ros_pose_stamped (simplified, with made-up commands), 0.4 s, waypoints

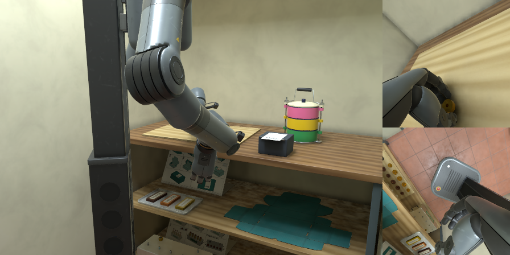R 190 -6 887, 14 92 -36, -29 -31 -91, 35, tips 17 21 124, 26 72 125, 6 73 124, -15 73 121. L 258 555 866, 0 -1 -100, -6 -100 1, 29, tips 17 -24 123, 26 -70 124, 6 -69 124, -13 -40 67. Base. Camera -8 -1023 1244, 14 97 -21, 99 -15 -1
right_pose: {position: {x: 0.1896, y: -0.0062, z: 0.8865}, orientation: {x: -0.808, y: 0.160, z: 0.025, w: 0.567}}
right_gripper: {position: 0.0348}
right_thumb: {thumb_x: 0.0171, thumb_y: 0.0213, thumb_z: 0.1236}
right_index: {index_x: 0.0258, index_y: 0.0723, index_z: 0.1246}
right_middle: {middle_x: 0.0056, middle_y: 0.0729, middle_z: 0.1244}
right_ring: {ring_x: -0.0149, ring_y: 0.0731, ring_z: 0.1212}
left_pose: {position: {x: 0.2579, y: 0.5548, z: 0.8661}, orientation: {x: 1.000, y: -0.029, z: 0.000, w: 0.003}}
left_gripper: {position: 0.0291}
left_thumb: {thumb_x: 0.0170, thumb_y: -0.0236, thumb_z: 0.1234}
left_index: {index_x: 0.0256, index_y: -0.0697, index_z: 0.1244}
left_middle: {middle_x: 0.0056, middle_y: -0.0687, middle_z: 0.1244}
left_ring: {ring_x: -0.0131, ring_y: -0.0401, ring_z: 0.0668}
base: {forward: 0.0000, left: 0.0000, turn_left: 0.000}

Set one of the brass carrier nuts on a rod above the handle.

right_pose: {position: {x: 0.1898, y: -0.0060, z: 0.8865}, orientation: {x: -0.808, y: 0.160, z: 0.025, w: 0.567}}
right_gripper: {position: 0.0346}
right_thumb: {thumb_x: 0.0171, thumb_y: 0.0210, thumb_z: 0.1236}
right_index: {index_x: 0.0258, index_y: 0.0725, index_z: 0.1246}
right_middle: {middle_x: 0.0056, middle_y: 0.0729, middle_z: 0.1243}
right_ring: {ring_x: -0.0153, ring_y: 0.0730, ring_z: 0.1212}
left_pose: {position: {x: 0.2578, y: 0.5548, z: 0.8639}, orientation: {x: 1.000, y: -0.029, z: -0.001, w: 0.004}}
left_gripper: {position: 0.0065}
left_thumb: {thumb_x: 0.0168, thumb_y: -0.0286, thumb_z: 0.1234}
left_index: {index_x: 0.0254, index_y: -0.0634, index_z: 0.1244}
left_middle: {middle_x: 0.0056, middle_y: -0.0606, middle_z: 0.1244}
left_ring: {ring_x: -0.0131, ring_y: -0.0400, ring_z: 0.0661}
